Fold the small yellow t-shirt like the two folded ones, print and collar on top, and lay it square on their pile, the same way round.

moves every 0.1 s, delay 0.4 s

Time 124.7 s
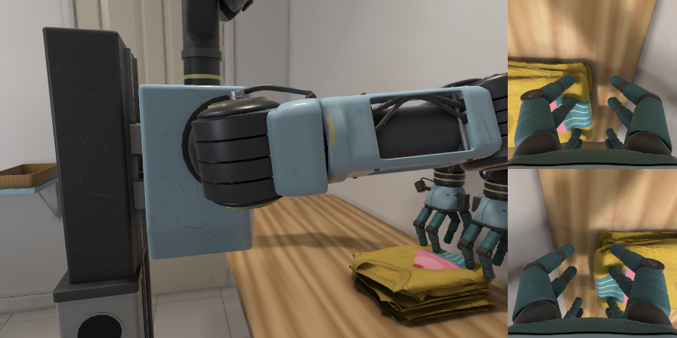C509 R613570388500600500403500475049t519467631i519533631m481533631r481468631e564501330 L605570415500600500597500524049t519533631i519468631m481468631r481532631e536505447

hold
R498495500 L498495501
R498490499500500499500i500501500m500501500r500499500 L497490501500500499500t500501500i500499500m500499500r500501500
R497485499501500498500 L496486501500500498500
R496483498501500497500t500498500i500502500m500502500r500498500 L495483501500500497500t500502500i500498500m500498500r500502500
R495481498501500497500 L494480502501500497500
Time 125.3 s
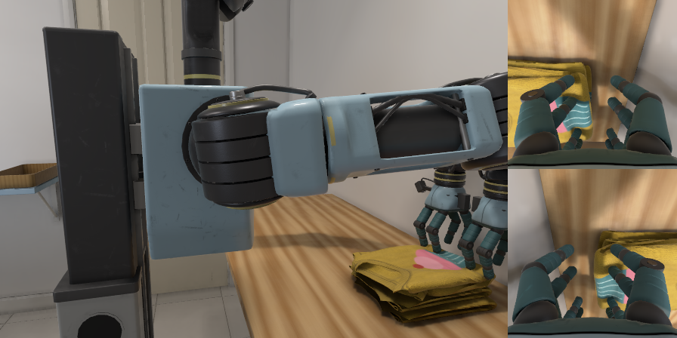C509 R613570388500600500403500475049t519467631i519533631m481533631r481468631e563500330 L605570415500600500597500524049t519533631i519467631m481468631r481532631e536505447

R494479497t500496500i500504500m500504500r500496500 L492479503501500497500t500504500i500496500m500496500r500504500
R492478495500500498500 L489478504
R490477493500500498500t500495500i500506500m500506500r500494500 L487477505500500498500t500505500i500494500m500494500r500506500
R488476491500500498500t500495500m500505500r500495500 L484476506t500505500i500495500m500495500r500505500
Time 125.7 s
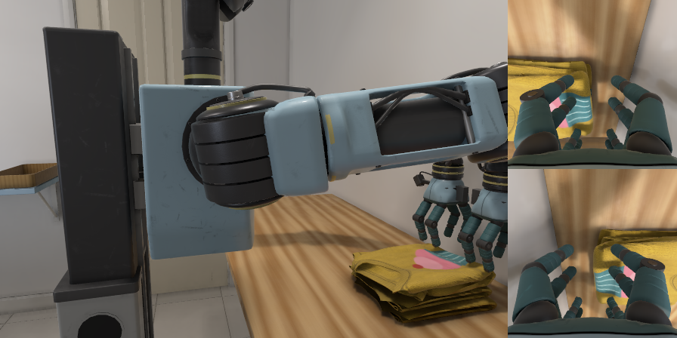C509 R612564387503600501403503476052t519466631i519534631m481534631r481466631e563497327 L604564416503600501597497524051t519534631i519466631m481466631r481533631e535501451

R487476489501500498500t500495500i500505500m500505500r500494500 L482476508500500498500t500505500i500494500m500494500r500506500
R485476488t500494500i500506500m500506500r500494500 L479477509t500506500i500494500m500493500r500507500e489481521
R483477487500500499500t500495500i500506500m500506500r500494500 L478477509501500499500t500505500i500494500m500494500r500506500e488481520
R482477486500500499500t500493500i500508500m500508500r500493500 L476477509501500499500t500507500i500493500m500493500r500507500
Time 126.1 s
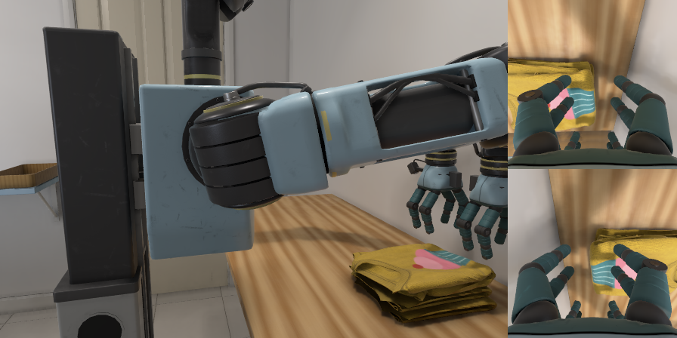C509 R610556385506600501403506476061t519461631i519539631m481539631r481462631e562492322 L601556417506600501597494524061t519539631i519461631m481462631r481538631e532495458

R481477485500500498500r500494500 L475477509501500499500t500506500i500493500m500494500r500506500
R481478485t500493500i500507500m500507500r500492500e491486480 L474477508500500499500t500507500i500493500m500493500r500507500
R480478485500500499500i500506500m500506500 L474478507500500499500t500506500i500493500m500493500r500507500
R479479485500500499500t500493500i500507500m500507500r500493500 L474478507500500499500t500506500i500493500m500493500r500507500
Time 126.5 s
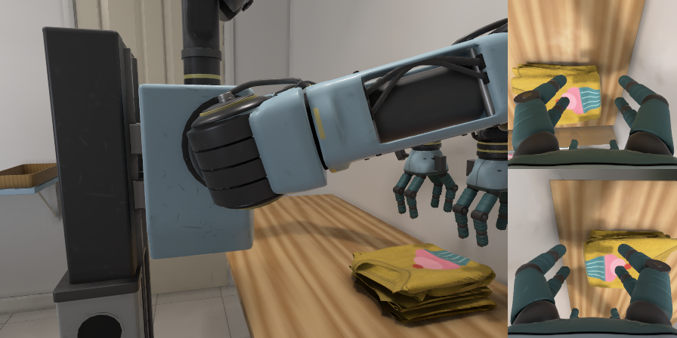C509 R605549381508600502403508476072t519455631i519544631m481544631r481456631e561489316 L595549420508600502597492524072t518545632i519456631m481456631r481544631e529490464

R478479484500500499500t500494500i500506500m500506500r500494500 L474479506501500499500t500506500i500493500m500493500r500507500
R479480484500500499500t500494500i500506500m500506500r500494500 L473481505501500499500t500505500i500494500m500494500r500506500
R479482484500500499500t500494500i500506500m500506500r500494500 L473483504t500506500i500494500m500493500r500507500
R480484484i500505500m500505500r500495500 L474484504500500499500
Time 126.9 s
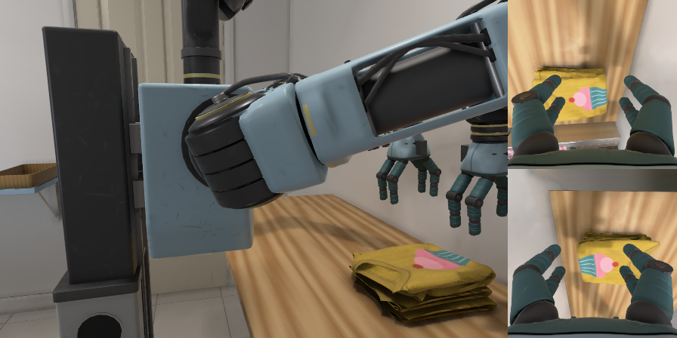C509 R598541375510599503404511476089t519447631i519552632m481552631r481448631e556483306 L585541423511599502596489524090t518553632i519447632m481447631r481553632e522484474

R480486485500500499500t500495500i500506500m500506500r500494500 L476485504t500505500i500495500m500495500r500505500
R481487486r500496500 L477487503
R482488487t500496500i500504500m500504500r500496500 L478489503500500500500t500503500i500496500m500497500r500503500
R484490488500500500500t500498500 L480491502501500500500
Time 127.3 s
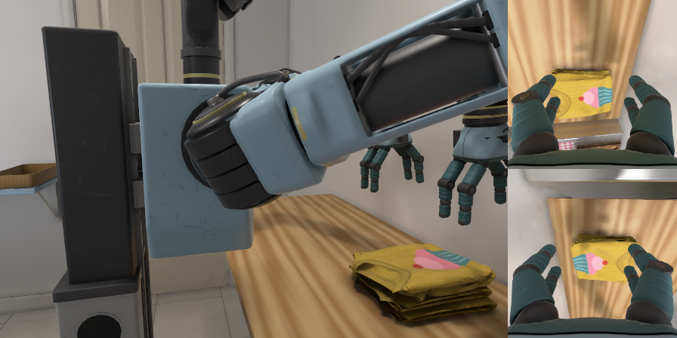C509 R591534370512599503404513476103t519440631i519559632m481560631r481441631e552480298 L576534425512599503596487524104t518561632i519440632m481439631r481560631e517480479

R486492489t500498500i500502500m500502500r500497500 L482491502t500502500i500498500m500498500r500503500
R487493491 L485493501m500498500r500502500
R489494492500500500500r500499500 L487494501500500500500
R492496495 L491496501
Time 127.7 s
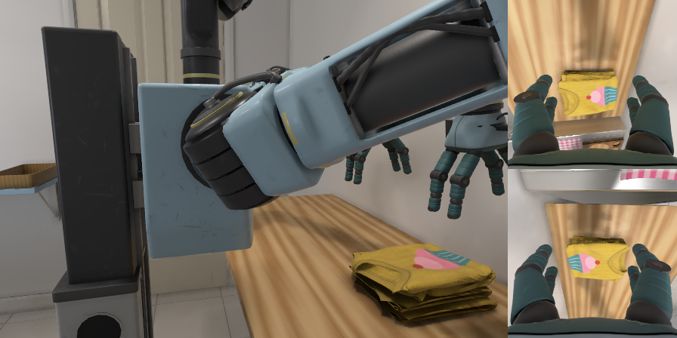C509 R585530365513599503404514476112t519435631i519565631m481565631r481436631e549480292 L568530426513599503596486524111t518565632i519435631m481436631r481564631e512478483

L495498501
hold
hold
L500502497499493500500t500499500i500501500m500501500r500499500
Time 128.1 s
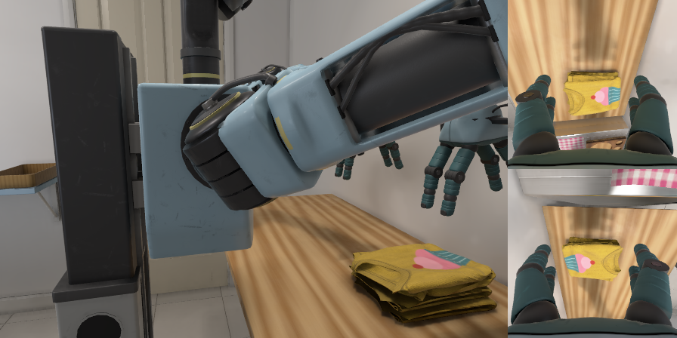C509 R581528362514599504404514476112t519434631i519566631m481566631r481434631e547480289 L564528426514599503596486524111t518566632i519434631m481434631r481566631e510478485

L500505493499486500500t500495501i500508502m500508502r500492502
L500507489499481501500t500498500i500502500m500503500r500497500
L500509487499480501500t500493502i500511503m500511503r500489503
L500510486498479501500t500500499i500499499m500500499r500500499
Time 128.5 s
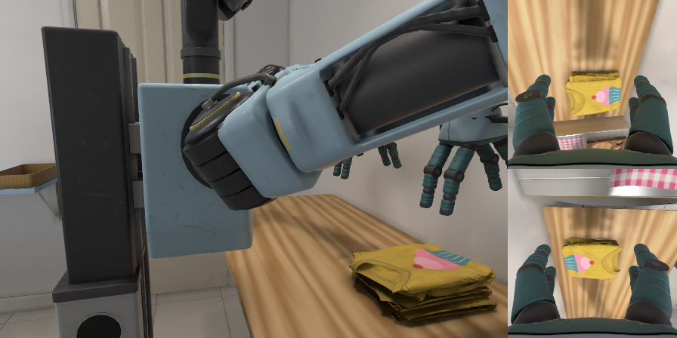C509 R581528362513599504404514476112t519434631i519566631m481566631r481434631e546480289 L564528426513599503596486524111t518566632i519434631m481434631r481566631e510477485

L500511485498479501500t500494501i500510502m500511502r500490502e509497487
L500512484498479501500t500501498i500497498m500498498r500502498
L501513483498480501500t500494502i500510502m500510502r500490502
L501515481498480500500t500501499i500497498m500496498r500504498
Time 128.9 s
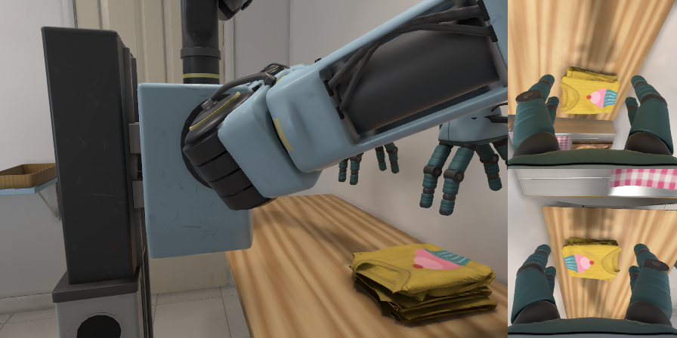C509 R581528362513599503404514476112t519434631i519566631m481566631r481434631e547480289 L564531423511599505589488545104t518561633i519441633m481441633r481559633e512477482

L501516481498480500500t500494501i500508501m500509501r500492501
L501517480498480501500t500501498i500496498m500496498r500504498
L501517480498480501500t500496501i500507501m500508501r500492501
L501519479498480501500t500502499i500496498m500495498r500504498
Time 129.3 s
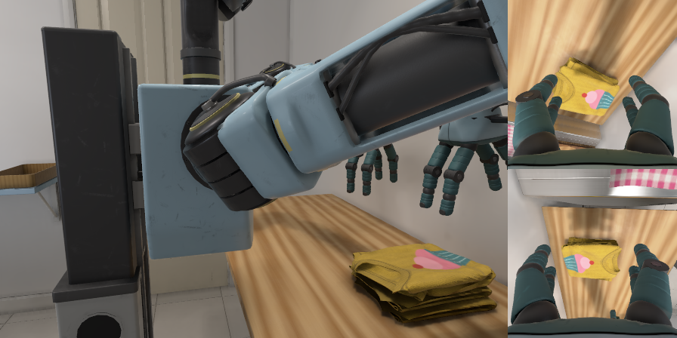C509 R581528362513599503404514476112t519434631i519566631m481566631r481434631e546480289 L565536416509599505572490568095t518557633i519446634m481446633r481554633e517476476

L501520478498480500500t500495501i500507501m500508501r500492501
L501520477498480500500t500501498i500497498m500496498r500504498
L500521477498480500500t500495501i500509501m500510501r500491501
L500522476498479501500t500501499i500497499m500496499r500504499
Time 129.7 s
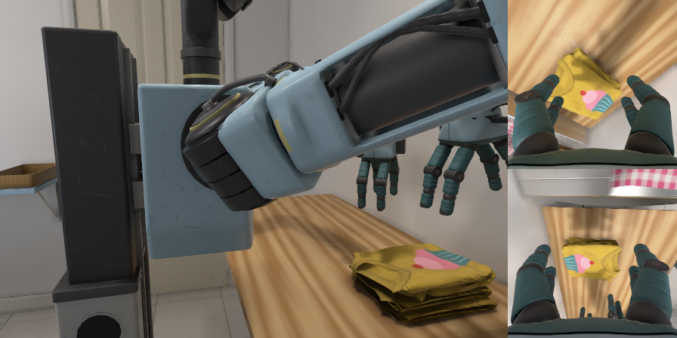C509 R581528362513599503404514476112t519434631i519566631m481566631r481434631e546480289 L565542410506600505556492583092t518555632i519447633m481448633r481553633e520477472

L500523476498479501500t500494500i500508500m500509500r500492500
L501523477498480501500t500501499i500496499m500496499r500504499
L501522479498480500500t500496500i500507500m500508500r500492500
L500520483497480500500t500501500i500496499m500496499r500504499
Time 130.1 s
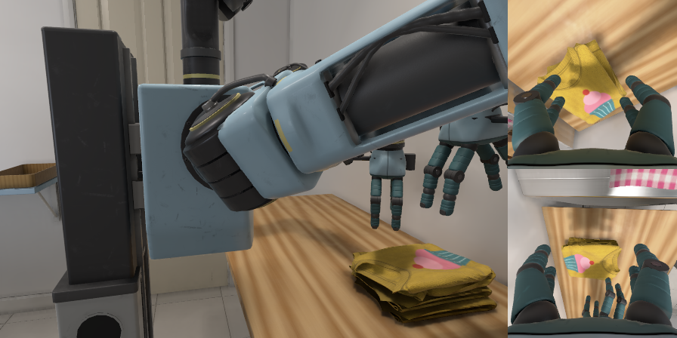C509 R581528362513599503404514476112t519434631i519566631m481566631r481434631e546480289 L566549401504600505534494594087t518553632i519450633m481450632r481550633e525479464

L500519487497480500500m500498499r500503499
L499518493498480501500t500500499i500497499r500503499
L500516496498480501500t500501499m500499499
L499514498498483501500t500495500i500509500m500509500r500491500
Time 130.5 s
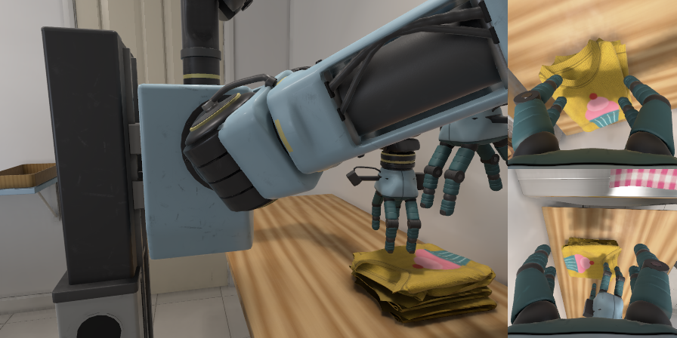C509 R581528362513599503404514476112t519434631i519566631m481566631r481434631e546480289 L567557393502600504509496599083t518551632i519452632m481453632r481548632e529482457

L499512498498487500500t500499500i500500499m500501500r500500499
L499510499499492500500i500499500m500498500r500501500
L499509500i500497500
L499508500t500501500m500497500r500502500
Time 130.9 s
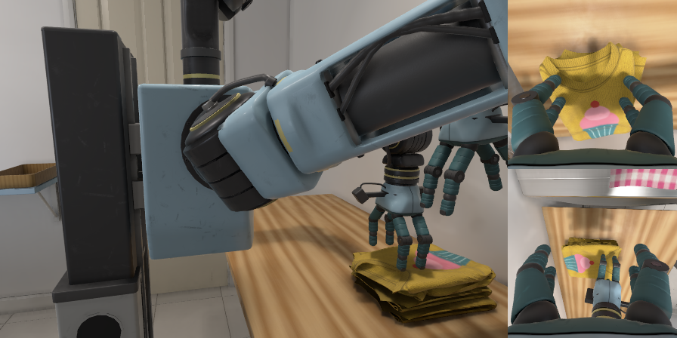C509 R581528362513599504404514476112t519434631i519566631m481566631r481434631e546480289 L567564390500600501485499599085t518551631i519449631m481450631r481550631e531485453

L499508500
L499508500
L499508501
L499507501
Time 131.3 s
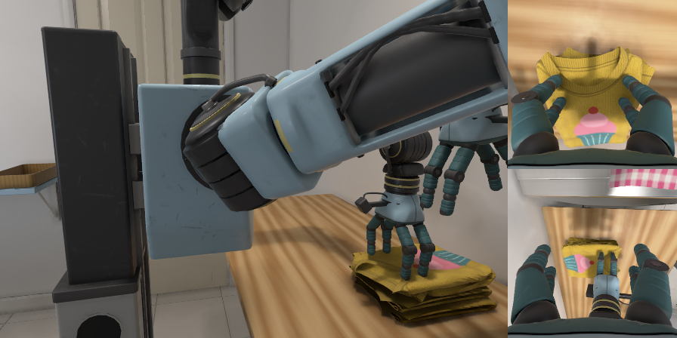C509 R581528362513599504404514476112t519434631i519566631m481566631r481434631e546480289 L567568390500600500475500597083t518549631i519450631m481450631r481550631e532487452

L499506501
hold
hold
hold
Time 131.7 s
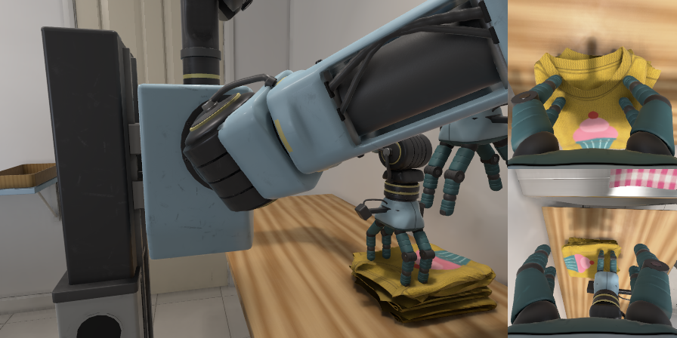C509 R581528362513599504404514476112t519434631i519566631m481566631r481434631e546480289 L567570390500600500475500597084t518550631i519450631m481450631r481550631e532488452

hold
L498500502500501500500
L498500503500502500500
L498500504500503500500
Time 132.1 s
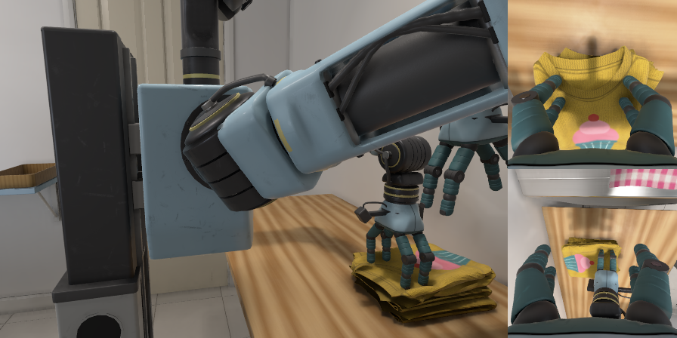C509 R581528362513599504404514476112t519434631i519566631m481566631r481434631e546480289 L567571390500600500475500597084t518550631i519450631m481450631r481550631e532488452

L498500505501503500500m500501500
L498500505501503500500
L497500506500503500500
L497500505500503500500
L498500505500503500500m500502500
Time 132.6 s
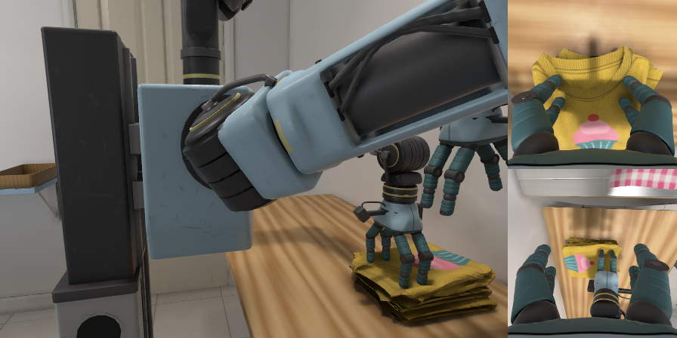C509 R581528362513599504404514476112t519434631i519566631m481566631r481434631e546480289 L567571390500600500478500598084t518550631i519450631m481449631r481550631e532488453

L498500504
L499500503500502500500m500502500
Lm500502500
hold
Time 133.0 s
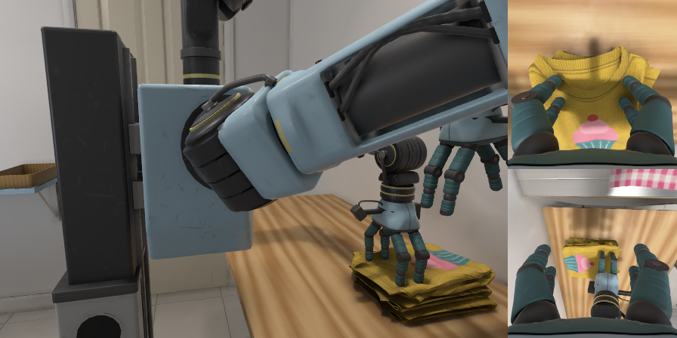C509 R581528362513599504404514476112t519434631i519566631m481566631r481434631e546480289 L566571392500600500481500598084t518550631i519450631m481449631r481550631e532488454

hold
hold
hold
L498496501
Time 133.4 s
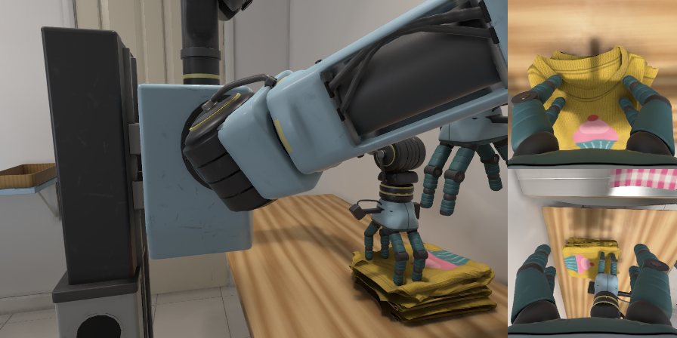C509 R581528362513599504404514476112t519434631i519566631m481566631r481434631e546480289 L566571392500600500483500599084t518550631i519450631m481450631r481550631e531488455

L498491501t500501500m500502501
L499485501
L499481501t500502500i500498500m500499501r500502500
L499477500m500497500
L497474501t500504500i500496500m500494500r500505500
L495471502r500504500
L492468503t500505500i500494500m500494500r500506500
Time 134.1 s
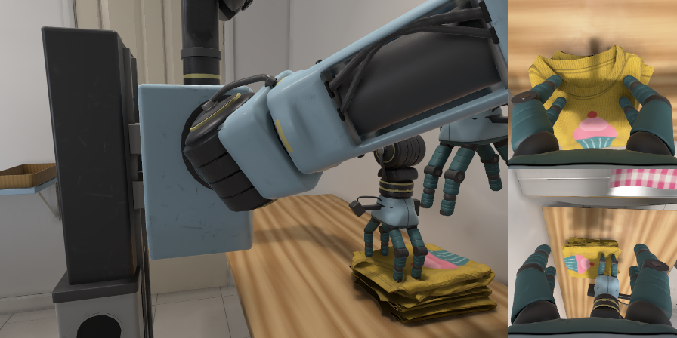C509 R581528362513599504404514476112t519434631i519566631m481566631r481434631e546480289 L566569393500600500483500599084t518550631i519450631m481451631r481550631e531487455

L489467505t500504500
L485466506t500506500i500494500m500494500r500506500e488481508
L483467507t500504500
L482468507t500505500i500495500m500494500r500505500
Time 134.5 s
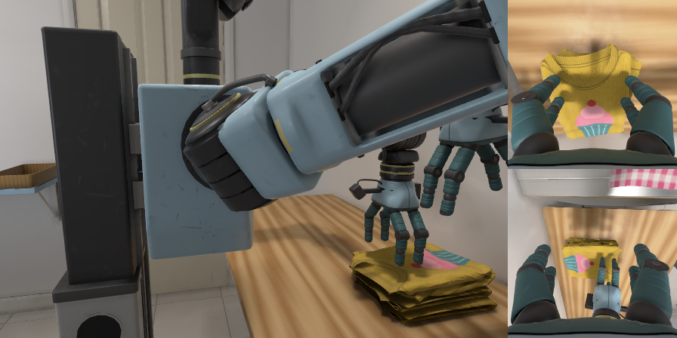C509 R581528362513599504404514476112t519434631i519566631m481566631r481434631e546480289 L566560393500600500483500599090t518554631i519447631m481447632r481553631e529483457

L481470508
L480472508t500504500i500495500m500495500r500505500
L479474509t500503500r500503500
L479477508t500503500i500497500m500497500r500503500
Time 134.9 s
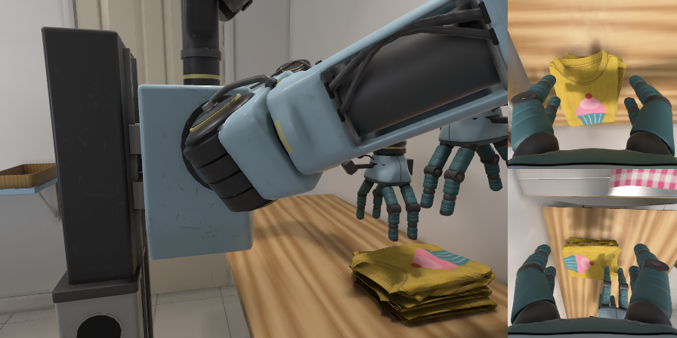C509 R581528362513599504404514476112t519434631i519566631m481566631r481434631e546480289 L561549394501600500483500599103t518560631i519441631m481441632r481560631e525476460

L479480508
L481483507
L483486507
L486489505
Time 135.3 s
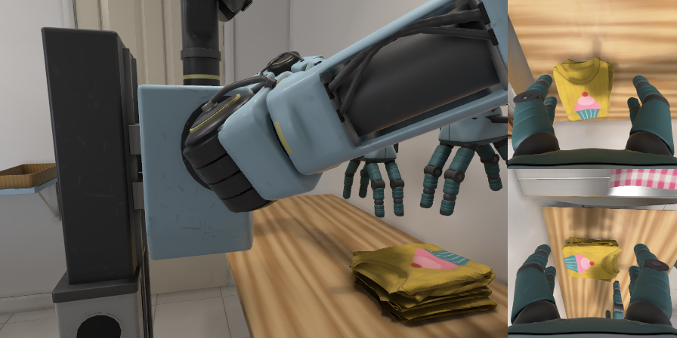C509 R581528362513599504404514476112t519434631i519566631m481566631r481434631e546480289 L554538398501600500483500599111t518565631i519435631m481435631r481565631e519470466

L491493504
hold
hold
L498499500
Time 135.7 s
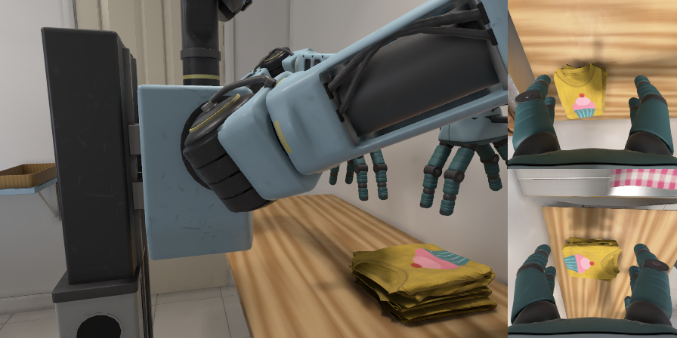C509 R581528362513599504404514476112t519434631i519566631m481566631r481434631e546480289 L548532400501600500483500599111t518566631i519434631m481434631r481566631e516468469

hold
hold
hold
hold
hold
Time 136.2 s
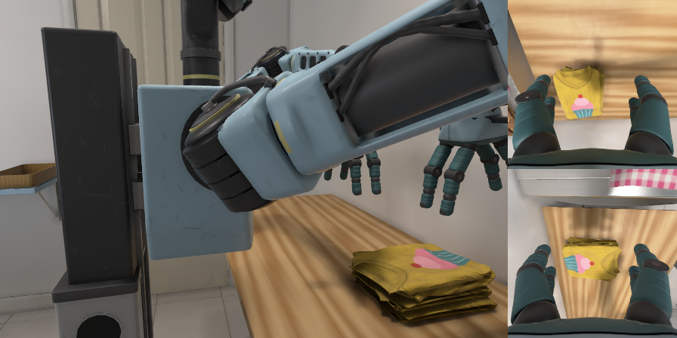C509 R581528362513599504404514476112t519434631i519566631m481566631r481434631e546480289 L546531401500600500483500599111t518566631i519434631m481434631r481566631e514467470

hold
hold
hold
hold
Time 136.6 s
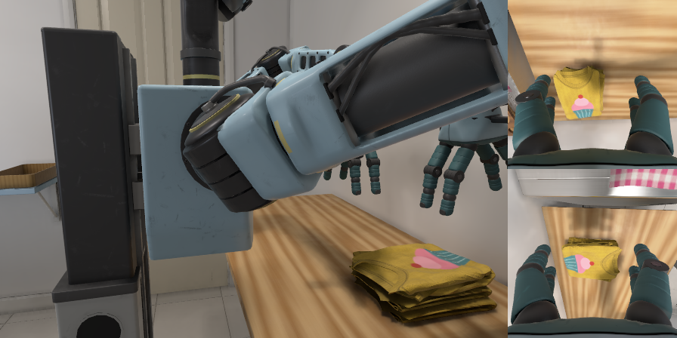C509 R581528362513599504404514476112t519434631i519566631m481566631r481434631e546480289 L546530400500600500483500599111t518566631i519434631m481434631r481566631e514467470

hold
hold
hold
hold
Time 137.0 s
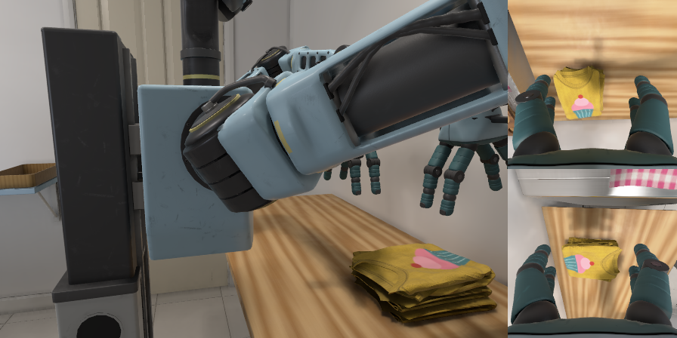C509 R581528362513599504404514476112t519434631i519566631m481566631r481434631e546480289 L546530400500600500483500599111t518566631i519434631m481434631r481566631e514467470

done
